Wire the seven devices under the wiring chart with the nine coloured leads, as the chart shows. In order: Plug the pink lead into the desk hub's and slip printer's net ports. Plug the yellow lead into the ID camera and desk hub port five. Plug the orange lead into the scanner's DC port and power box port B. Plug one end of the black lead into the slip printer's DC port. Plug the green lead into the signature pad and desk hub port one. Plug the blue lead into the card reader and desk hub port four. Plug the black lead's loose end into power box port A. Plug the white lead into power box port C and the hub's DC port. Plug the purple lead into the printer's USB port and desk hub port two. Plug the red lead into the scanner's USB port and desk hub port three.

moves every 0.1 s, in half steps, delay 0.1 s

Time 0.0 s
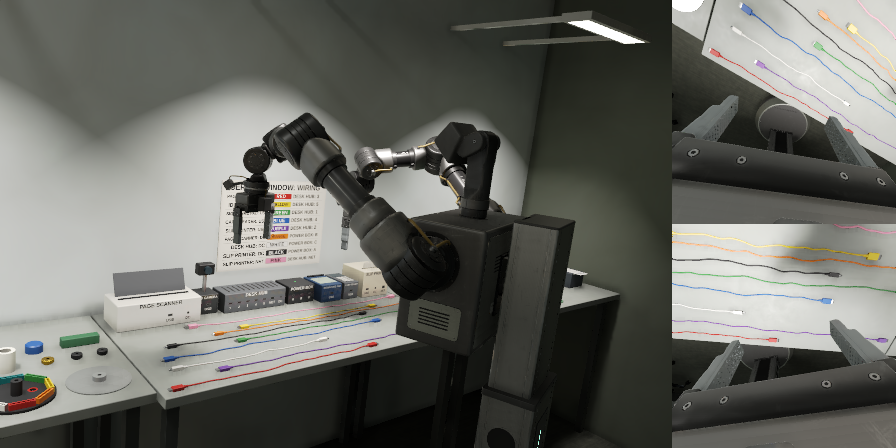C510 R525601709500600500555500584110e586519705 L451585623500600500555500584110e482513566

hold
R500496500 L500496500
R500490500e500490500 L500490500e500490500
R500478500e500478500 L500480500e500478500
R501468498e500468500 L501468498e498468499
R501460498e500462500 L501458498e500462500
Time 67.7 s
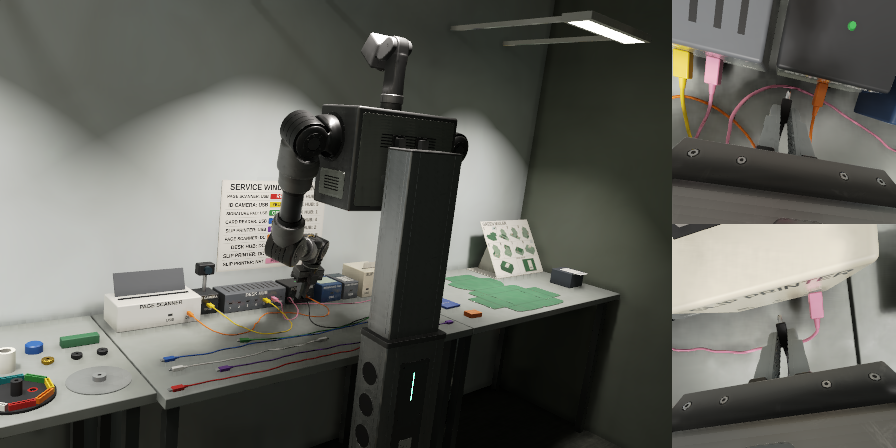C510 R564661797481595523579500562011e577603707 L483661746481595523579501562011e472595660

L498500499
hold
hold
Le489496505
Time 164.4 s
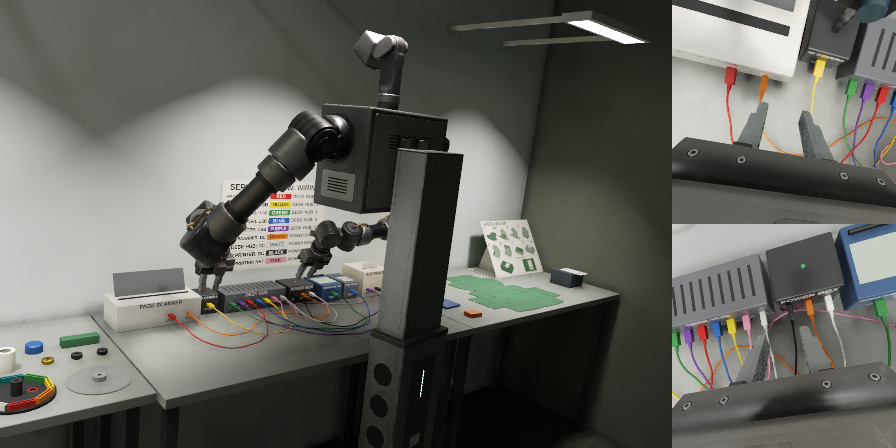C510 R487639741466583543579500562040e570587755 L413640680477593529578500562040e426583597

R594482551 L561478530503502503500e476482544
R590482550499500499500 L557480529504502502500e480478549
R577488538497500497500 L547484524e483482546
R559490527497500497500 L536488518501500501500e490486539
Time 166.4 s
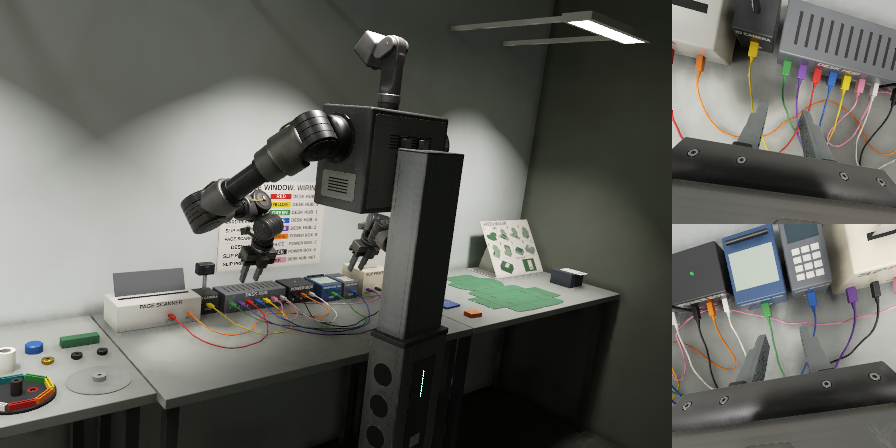C510 R531635765473590535579500562040e576603677 L441635695473590534579500562040e416569628

hold
hold
hold
hold
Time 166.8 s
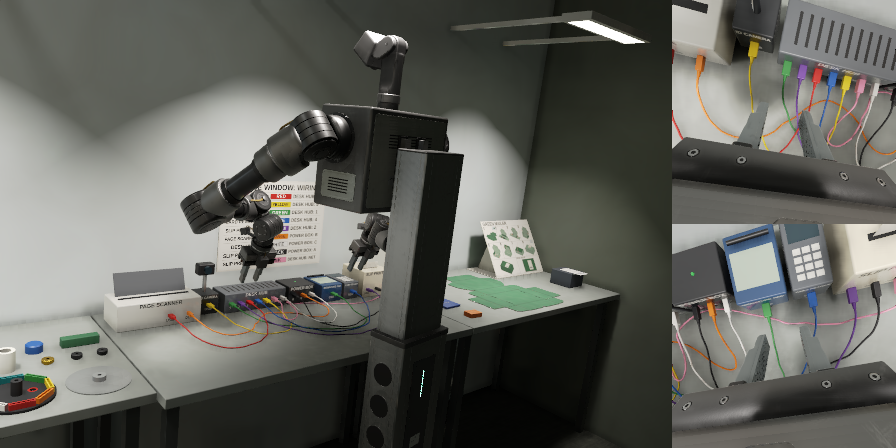C510 R531635765473590535579500562040e576603677 L441635695473590534579500562040e416569628

hold
hold
hold
hold
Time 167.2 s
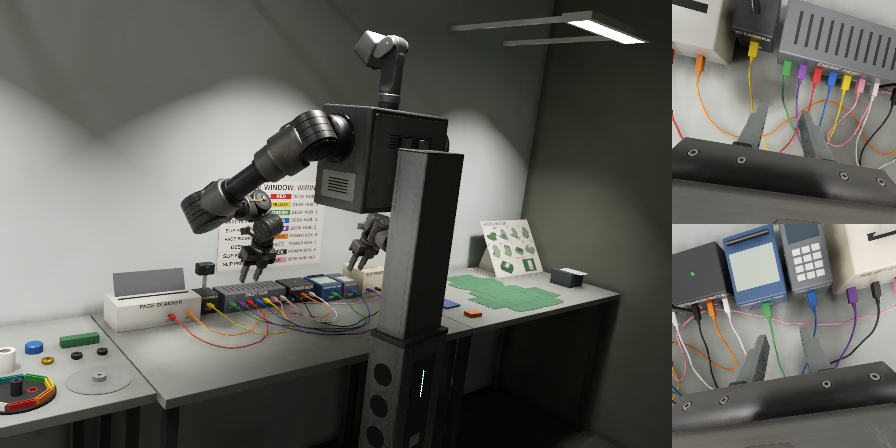C510 R531635765473590535579500562040e576603677 L441635695473590534579500562040e416570628

hold
hold
hold
hold
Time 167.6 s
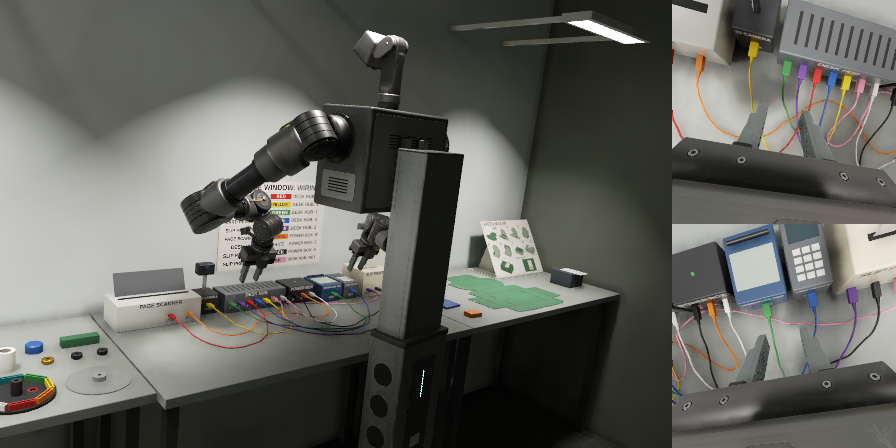C510 R531635765473590535579500562040e576603677 L441635695473590534579500562040e416570628

done
